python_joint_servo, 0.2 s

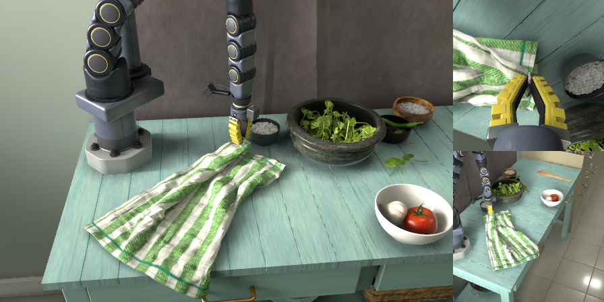R joints -38 14 -3 33 50 2 -8, 240 191 63, 0 1 -100, 0 100 1, 0. Camera 792 -528 669, -52 62 -58, 77 64 0
arm.servo_j([-0.655, 0.241, -0.053, 0.584, 0.866, 0.039, -0.135])
arm.gripper.move(0.000)

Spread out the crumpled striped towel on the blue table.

arm.servo_j([-0.670, 0.244, -0.129, 0.576, 0.940, 0.090, -0.091])
